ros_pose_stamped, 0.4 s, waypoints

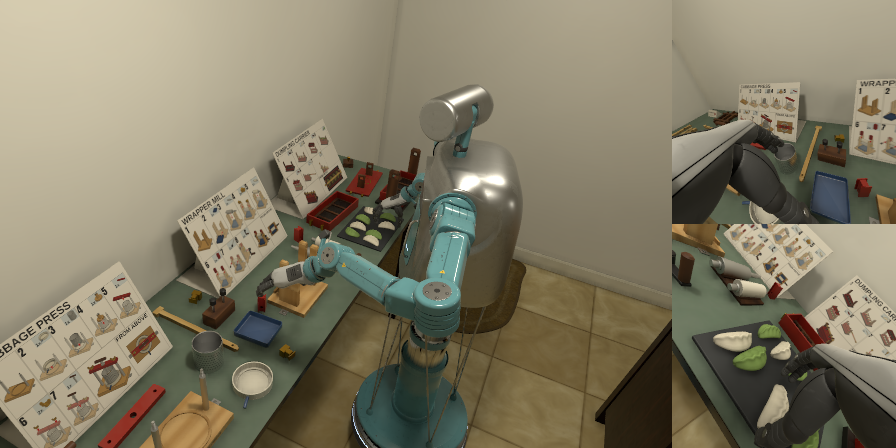R 217 -392 43, 0 0 -100, 100 -3 0, 76, tips 15 2 124, 22 92 125, 4 93 125. L 449 346 276, 25 -44 -87, -87 -49 0, 96, tips 15 12 123, 21 -106 124, 4 -106 125. Base. Camera 176 1323 1175, 12 -82 -56, -98 -19 7
right_pose: {position: {x: 0.2172, y: -0.3920, z: 0.0425}, orientation: {x: 0.718, y: 0.696, z: 0.000, w: 0.003}}
right_gripper: {position: 0.0760}
right_thumb: {thumb_x: 0.0146, thumb_y: 0.0016, thumb_z: 0.1242}
right_index: {index_x: 0.0217, index_y: 0.0921, index_z: 0.1252}
right_middle: {middle_x: 0.0037, middle_y: 0.0931, middle_z: 0.1250}
left_pose: {position: {x: 0.4486, y: 0.3462, z: 0.2758}, orientation: {x: 0.835, y: -0.485, z: 0.224, w: 0.132}}
left_gripper: {position: 0.0960}
left_thumb: {thumb_x: 0.0152, thumb_y: 0.0121, thumb_z: 0.1231}
left_index: {index_x: 0.0212, index_y: -0.1057, index_z: 0.1242}
left_middle: {middle_x: 0.0041, middle_y: -0.1062, middle_z: 0.1253}
base: {forward: 0.0000, left: 0.0000, turn_left: 0.000}

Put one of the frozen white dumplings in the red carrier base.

right_pose: {position: {x: 0.2603, y: -0.3743, z: 0.0840}, orientation: {x: 0.644, y: 0.764, z: -0.024, w: 0.030}}
right_gripper: {position: 0.0767}
right_thumb: {thumb_x: 0.0148, thumb_y: 0.0016, thumb_z: 0.1241}
right_index: {index_x: 0.0216, index_y: 0.0918, index_z: 0.1252}
right_middle: {middle_x: 0.0037, middle_y: 0.0928, middle_z: 0.1250}
left_pose: {position: {x: 0.4486, y: 0.3460, z: 0.2757}, orientation: {x: 0.835, y: -0.485, z: 0.224, w: 0.132}}
left_thumb: {thumb_x: 0.0151, thumb_y: 0.0119, thumb_z: 0.1231}
left_index: {index_x: 0.0212, index_y: -0.1056, index_z: 0.1243}
left_middle: {middle_x: 0.0041, middle_y: -0.1061, middle_z: 0.1253}
base: {forward: 0.0000, left: 0.0001, turn_left: -0.001}
